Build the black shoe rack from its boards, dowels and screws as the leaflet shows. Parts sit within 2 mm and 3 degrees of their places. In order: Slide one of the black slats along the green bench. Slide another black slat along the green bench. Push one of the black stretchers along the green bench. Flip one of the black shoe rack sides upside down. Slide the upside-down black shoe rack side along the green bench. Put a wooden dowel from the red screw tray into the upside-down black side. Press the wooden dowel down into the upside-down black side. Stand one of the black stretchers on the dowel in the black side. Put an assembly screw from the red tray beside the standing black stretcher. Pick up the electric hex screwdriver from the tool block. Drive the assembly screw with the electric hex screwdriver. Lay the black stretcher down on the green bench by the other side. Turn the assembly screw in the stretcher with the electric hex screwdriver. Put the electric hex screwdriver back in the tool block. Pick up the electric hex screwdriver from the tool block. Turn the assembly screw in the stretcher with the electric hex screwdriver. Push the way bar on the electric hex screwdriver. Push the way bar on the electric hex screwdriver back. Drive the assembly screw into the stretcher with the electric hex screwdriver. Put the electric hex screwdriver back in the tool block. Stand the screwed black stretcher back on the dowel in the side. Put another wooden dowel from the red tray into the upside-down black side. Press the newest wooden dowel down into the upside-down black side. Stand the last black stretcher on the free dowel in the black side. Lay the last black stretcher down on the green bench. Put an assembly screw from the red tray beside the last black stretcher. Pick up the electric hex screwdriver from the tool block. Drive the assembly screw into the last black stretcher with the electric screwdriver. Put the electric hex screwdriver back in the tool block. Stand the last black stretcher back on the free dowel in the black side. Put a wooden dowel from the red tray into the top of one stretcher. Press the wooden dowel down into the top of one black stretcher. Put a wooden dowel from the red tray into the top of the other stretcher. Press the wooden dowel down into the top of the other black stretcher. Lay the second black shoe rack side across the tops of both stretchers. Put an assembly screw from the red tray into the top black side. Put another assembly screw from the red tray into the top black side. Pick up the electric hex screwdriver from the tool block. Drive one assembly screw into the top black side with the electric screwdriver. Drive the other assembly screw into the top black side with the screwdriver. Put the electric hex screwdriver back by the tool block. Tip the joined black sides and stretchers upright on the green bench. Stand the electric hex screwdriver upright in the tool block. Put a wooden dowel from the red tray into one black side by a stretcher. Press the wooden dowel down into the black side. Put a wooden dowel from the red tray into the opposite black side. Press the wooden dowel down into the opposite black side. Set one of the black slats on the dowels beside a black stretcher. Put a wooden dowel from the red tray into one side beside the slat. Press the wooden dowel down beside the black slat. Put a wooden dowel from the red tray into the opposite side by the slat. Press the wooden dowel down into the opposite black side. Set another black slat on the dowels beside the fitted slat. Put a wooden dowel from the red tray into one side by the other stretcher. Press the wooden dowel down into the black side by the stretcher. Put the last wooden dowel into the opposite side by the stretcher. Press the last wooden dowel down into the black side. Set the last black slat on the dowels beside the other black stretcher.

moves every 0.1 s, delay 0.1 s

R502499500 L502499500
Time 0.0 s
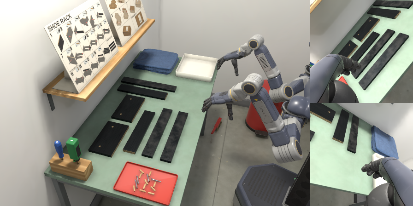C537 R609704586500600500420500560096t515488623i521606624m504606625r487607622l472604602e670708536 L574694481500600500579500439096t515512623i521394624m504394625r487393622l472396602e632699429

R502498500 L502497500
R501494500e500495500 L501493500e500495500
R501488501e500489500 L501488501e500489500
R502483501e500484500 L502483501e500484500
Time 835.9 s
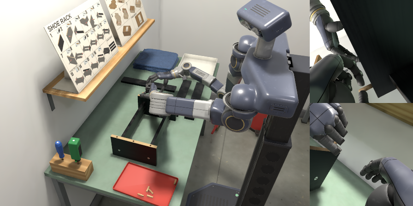C537 R504744600445581480419443491080t515499624i521594625m504595625r487595622l472596607e608727563 L485734575420532551445495417004t518468607i522443608m507455562r490457556l478459551e509668464

Lm500501509r500501504l501502505
Lt500498500i498499500r500504505l500500503
Li498500500m500499504r500503504l500500502
Lm500500503r500502503l500500502
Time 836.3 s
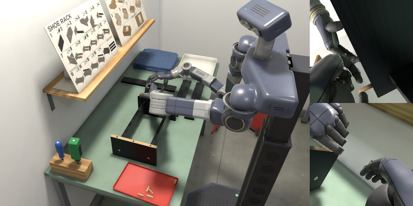C537 R504744600445581480419443491080t515499624i521594625m504595625r487595622l472596607e608727563 L485734575420532551445495417008t518469607i519437608m507457571r490459561l479461556e509668464

Lr500500502l501501502
L501497498r500500502l501500502
L500495498
L500491498r500499501l500500501
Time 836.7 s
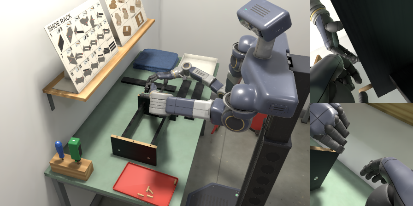C537 R504744600445581480419443491080t515499624i521594625m504595625r487595622l472596607e608727563 L485734575420532551445495417007t518469607i518437608m507457574r490460565l479461558e509668464

L501488498l500500501
L498490495498500497500
L494494492495500492500
L492496491494500490500
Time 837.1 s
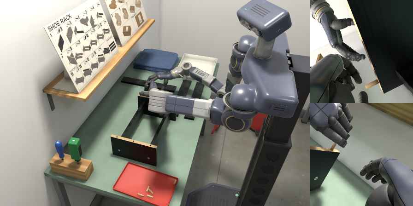C537 R504744600445581480419443491080t515499624i521594625m504595625r487595622l472596607e608727563 L485730574421534551445495417007t518469607i518437608m507457574r490460566l479461559e508664463

L492497492494500491500
L494498494495500493500
L496499495497500495500
hold
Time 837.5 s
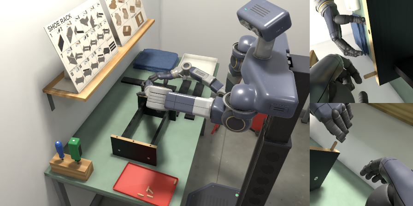C537 R504744600445581480419443491080t515499624i521594625m504595625r487595622l472596607e608727563 L481730571426549547444495417007t518469607i518437608m507457574r490460566l479461560e507658461

L500499498
L501498499500500500500
hold
L501499499
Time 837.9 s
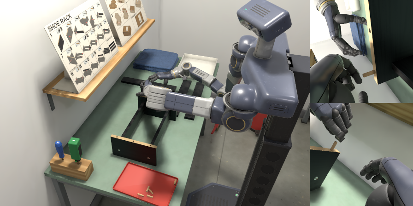C537 R504744600445581480419443491080t515499624i521594625m504595625r487595622l472596607e608727563 L481730570428551546444496417007t518469607i518437608m507457574r490460566l479461560e507658461

L501502498
L500505498
L500506499
L501506499
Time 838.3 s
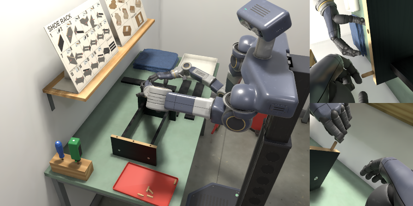C537 R504744600445581480419443491080t515499624i521594625m504595625r487595622l472596607e608727563 L481731570428551546444495417007t518469607i518437608m507457574r490460566l479461560e507659461

L502507498
L502509498
L502510499
L502512498
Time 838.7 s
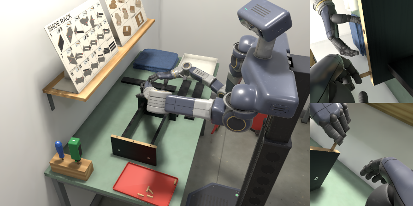C537 R504744600445581480419442491080t515499624i521594625m504595625r487595622l472596607e608727563 L481732571427550547444496417006t518469607i518438608m507457574r490460566l479461560e507662460

L502514498
L502515498i500499501
L502517498
L503518498
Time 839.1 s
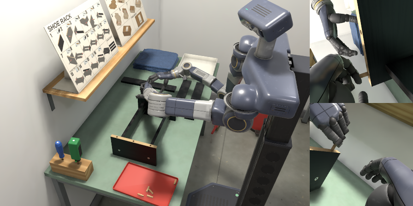C537 R504744600445581480419442491080t515499624i521594625m504595625r487595622l472596607e608727563 L480734571427550547444497417006t518469607i518438607m507457574r490460566l479461560e507665460

L503519498
L503521498497501500500i500498503
L503521497
L503521497i499498504
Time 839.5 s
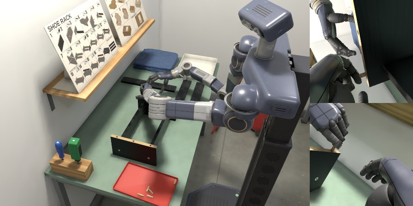C537 R504743600445581480419442491080t515499624i521594625m504595625r487595622l472596607e608727563 L480735571427550547445498417006t518469607i518438606m507457574r490460566l479461560e507669459

L503522498
L503523498i499498504
L503523498i499498505
L503524498
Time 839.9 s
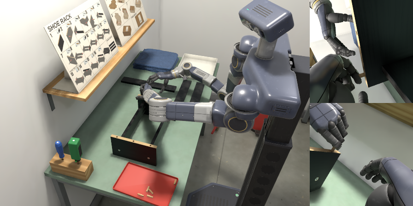C537 R504743600445581480419442491080t515499624i521594625m504595625r487595622l472596607e608727563 L480736571428550547445499417006t518469607i518438606m507457574r490460566l479461560e507670458

L503524498
L505523499
hold
hold
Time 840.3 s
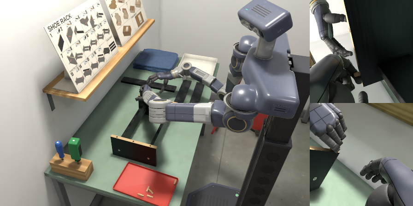C537 R504744600445581480419443491080t515499624i521594625m504595625r487595622l472596607e608727563 L480738571427550547445498417007t518469607i518437609m507457574r490460566l479461560e508672458

Li500499502
hold
L500501500500500500500i500499501
L502503499499500500500
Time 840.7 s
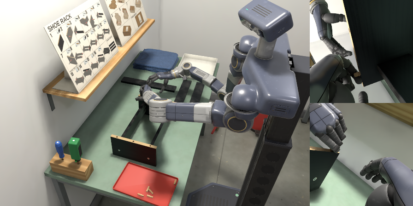C537 R504744600445581480419442491080t515499624i521594625m504595625r487595622l472596607e608727563 L480738571427550547445498417007t518469607i518437609m507457574r490460566l479461560e508672459

L504506499497501501500
L505501498
L504495499
L503490501i500499500
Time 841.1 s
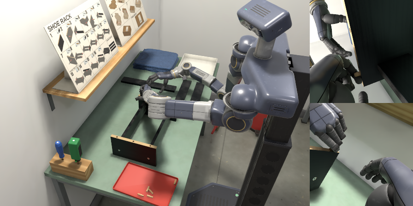C537 R504744600445581480419443491080t515499624i521594625m504595625r487595622l472596607e608727563 L480738571427551546444496417007t518469607i517437610m507457574r490460566l479461560e508668460

L501488500500500500500i500500499
L503491498499500498500i500501498
L505494497498500497500
L507497497498500497500
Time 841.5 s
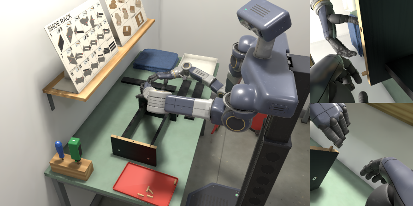C537 R504744600445581480419443491080t515499624i521594625m504595625r487595622l472596607e608727563 L481734571429553546444496417007t518469607i518437608m507457574r490460566l479461560e507663461

L507500497498500497500
L504501497498500498500
L502502498
hold
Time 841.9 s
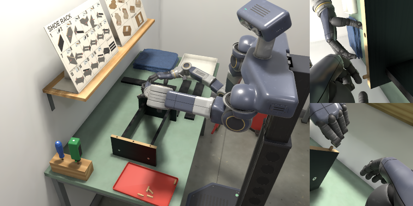C537 R504744600445581480419443491080t515499624i521594625m504595625r487595622l472596607e608727563 L483734570430557544444495417007t518469607i518437608m507457574r490460566l479461560e508658463

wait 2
L501500498
L502503498
L502506498
L503506498
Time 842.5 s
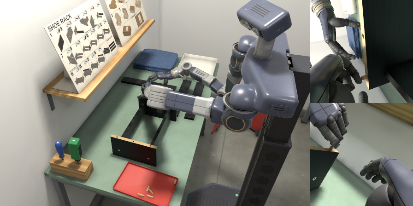C537 R504744600445581480419443491080t515499624i521594625m504595625r487595622l472596607e608727563 L483735570430557544444495417007t518469607i518437608m507457574r490460566l479461560e508659463

L503509497
L504512497
L505514496
L505517496
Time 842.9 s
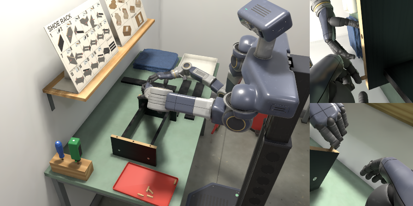C537 R504744600445581480419442491080t515499624i521594625m504595625r487595622l472596607e608727563 L483735570430556544445496417007t518469607i518437607m507457574r490460566l479461560e508661462

L506520496498501499500
L507522495i500500502
L507523495
L508525495i500501503
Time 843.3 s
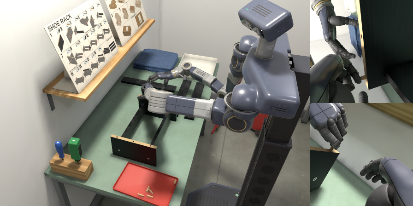C537 R504743600445581480419442491080t515499624i521594625m504595625r487595622l472596607e608727563 L483735570430555545445498416007t518469607i518437606m507457574r490460566l479461560e507663461

hold
L508525495
hold
L508526495
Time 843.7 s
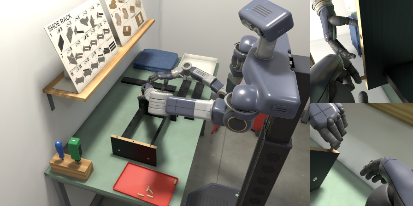C537 R504743600445581480419442491080t515499624i521594625m504595625r487595622l472596607e608727563 L483736570430555545446499416007t518469607i518437607m507457574r490460566l479461560e507664461

hold
Li500502503
hold
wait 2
R502502502500501498500 L506514497
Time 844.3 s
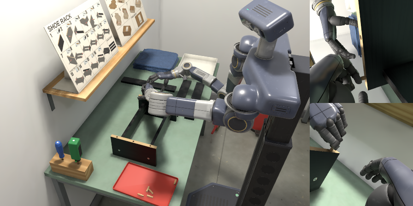C537 R504743600445581480419442491080t515499624i521594625m504595625r487595622l472596607e608727563 L483736570430555545446499416007t518469607i518437608m507457574r490460566l479461560e507665460

R505503504500502496500 L506501498
R509503505500504494500 L508483498
R513502505501506493500 L511465496i501501500
R516502504501506492500 L512458491500499501500i500500498
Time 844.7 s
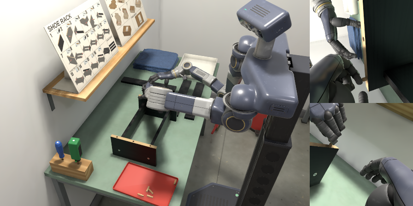C537 R506745602449584482415447494080t515499624i521594625m504595625r487595622l472596607e609727563 L484734570431558544444497417006t518469607i518438610m507457574r490460566l479461560e508657462

R516503504501506491500 L514468485502497499500i500499498
R515504505501506491500 L507485476505493497500
R513505506501506491500 L500498469507489495500i500499499e493497478
R513505506502506491500 L497503466509486493500
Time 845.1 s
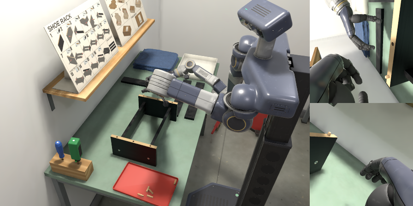C537 R513747605458590487409458502080t515499624i521594625m504595625r487595622l472596607e611728560 L489720563430557542449500414006t518469607i518438608m507457574r490460566l479461560e508641459

R514504506502506491500 L498503466510485493500e489516469
R514504506501506492500 L500501467510485493500e490520468
R514504506501506492500 L500499469510485493500
R514505506501506491500 L499499471510485493500
